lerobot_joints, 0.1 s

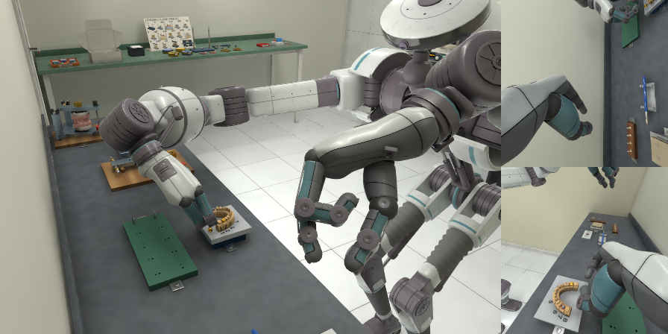R joints 121 20 -71 64 120 -90 -33, 798 31 73, -45 2 -89, 5 100 0, 8, tips 24 37 133, 26 77 135, 9 54 93. L joints 145 72 -85 110 67 -61 -14, 807 422 263, 54 46 -70, -71 70 -8, 10, tips 21 -36 153, 23 -80 155, 9 -55 93. Torso joints 269. Base. Camera 1046 670 527, -43 -79 -44, -88 48 0
{"right_j1.pos": 120.5, "right_j2.pos": 20.5, "right_j3.pos": -71.4, "right_j4.pos": 63.6, "right_j5.pos": 120.4, "right_j6.pos": -89.8, "right_j7.pos": -32.5, "right_grip.pos": 7, "right_thumb_x.pos": 24.1, "right_thumb_y.pos": 37.0, "right_thumb_z.pos": 133.2, "right_index_x.pos": 26.3, "right_index_y.pos": 77.0, "right_index_z.pos": 135.2, "right_middle_x.pos": 8.5, "right_middle_y.pos": 54.3, "right_middle_z.pos": 93.3, "left_j1.pos": 144.9, "left_j2.pos": 71.7, "left_j3.pos": -85.4, "left_j4.pos": 109.7, "left_j5.pos": 66.8, "left_j6.pos": -60.8, "left_j7.pos": -14.4, "left_grip.pos": 9, "left_thumb_x.pos": 21.5, "left_thumb_y.pos": -36.4, "left_thumb_z.pos": 153.5, "left_index_x.pos": 23.3, "left_index_y.pos": -79.6, "left_index_z.pos": 154.6, "left_middle_x.pos": 8.7, "left_middle_y.pos": -54.6, "left_middle_z.pos": 92.8, "t1.pos": 269.2, "forward.pos": 0.0, "left.pos": 0.0, "turn_left.pos": 0.0}

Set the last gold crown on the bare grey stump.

{"right_j1.pos": 119.9, "right_j2.pos": 20.0, "right_j3.pos": -71.3, "right_j4.pos": 62.7, "right_j5.pos": 120.4, "right_j6.pos": -90.5, "right_j7.pos": -33.8, "right_grip.pos": 5, "right_thumb_x.pos": 24.1, "right_thumb_y.pos": 38.0, "right_thumb_z.pos": 133.2, "right_index_x.pos": 26.3, "right_index_y.pos": 78.0, "right_index_z.pos": 135.2, "right_middle_x.pos": 8.5, "right_middle_y.pos": 54.4, "right_middle_z.pos": 91.5, "left_j1.pos": 144.9, "left_j2.pos": 71.7, "left_j3.pos": -85.3, "left_j4.pos": 109.7, "left_j5.pos": 66.8, "left_j6.pos": -60.8, "left_j7.pos": -14.4, "left_grip.pos": 8, "left_thumb_x.pos": 21.6, "left_thumb_y.pos": -36.5, "left_thumb_z.pos": 153.5, "left_index_x.pos": 23.2, "left_index_y.pos": -79.4, "left_index_z.pos": 154.6, "left_middle_x.pos": 8.7, "left_middle_y.pos": -54.5, "left_middle_z.pos": 92.8, "t1.pos": 269.2, "forward.pos": 0.2, "left.pos": 0.0, "turn_left.pos": 0.0}
